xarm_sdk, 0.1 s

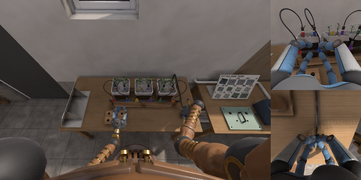R 508 -506 6, 7 0 -100, -71 -70 -5, 7, tips 0 -10 178, 12 3 178, 2 16 175, -14 -3 174. L 500 120 187, 99 -13 4, -12 -70 70, 41, tips 0 31 179, 30 0 179, 0 -30 179, -31 -1 179. Base. Head 0 57. Camera 103 -1 1116, 54 0 -84, 0 -100 0
right.set_servo_cartesian([508.5, -505.8, 5.6, -177.4, -2.7, -45.5])
right.set_gripper_position(29)
right.move_thumb(0.0, -10.2, 177.6)
right.move_index(11.8, 2.7, 178.2)
right.move_middle(2.4, 16.0, 175.0)
right.move_ring(-14.0, -3.5, 174.4)
left.set_servo_cartesian([500.4, 120.1, 187.4, 86.7, -45.5, 84.9])
left.set_gripper_position(180)
left.move_thumb(0.0, 30.6, 179.3)
left.move_index(30.2, -0.2, 179.0)
left.move_middle(0.1, -30.4, 179.3)
left.move_ring(-30.7, -0.5, 179.1)
base.move(0.0, 0.0, 0.0)
head.move(0.0, 57.2)

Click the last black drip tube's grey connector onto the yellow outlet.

right.set_servo_cartesian([506.6, -506.3, 16.5, -177.0, -3.0, -45.5])
right.set_gripper_position(0)
right.move_thumb(0.0, 16.2, 158.8)
right.move_index(-25.9, 0.3, 146.7)
right.move_middle(0.4, -16.0, 152.0)
right.move_ring(15.7, -0.4, 151.6)
left.set_servo_cartesian([499.5, 119.1, 185.3, 89.2, -46.8, 81.6])
left.set_gripper_position(179)
left.move_thumb(0.0, 30.9, 178.6)
left.move_index(31.0, -0.2, 179.1)
left.move_middle(0.0, -30.7, 179.5)
left.move_ring(-30.9, -0.6, 179.3)
base.move(0.0, -0.1, 0.0)
